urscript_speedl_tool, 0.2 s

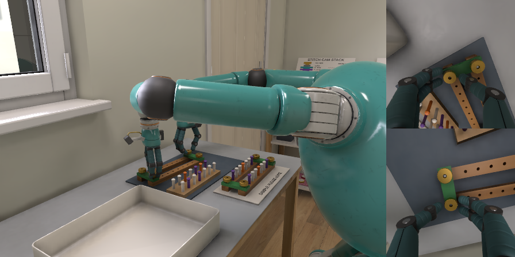R -27 391 1120, 0 100 1, -76 1 -65, 29, tips 0 -24 145, 12 23 147, -12 23 147. L -141 392 911, 0 100 -1, -38 1 92, 30, tips 0 24 145, 12 -23 147, -12 -23 147. Base. Camera 445, -1 27 96, 100 2 0

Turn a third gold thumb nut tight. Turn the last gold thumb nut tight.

speedl(in_tool([-0.004, 0.000, 0.001, -0.01, 0.00, -2.04]), a=5) # right
rq_move(196) # right
set_thumb([0.000, 0.000, 0.000]) # right
set_index([0.000, 0.000, 0.000]) # right
set_middle([0.000, 0.000, 0.000]) # right
speedl(in_tool([-0.001, 0.000, 0.000, 0.00, 0.02, -2.04]), a=5) # left
rq_move(195) # left
set_thumb([0.000, 0.000, 0.000]) # left
set_index([0.000, 0.000, 0.000]) # left
set_middle([0.000, 0.000, 0.000]) # left
set_base([0.000, 0.000, 0.00])
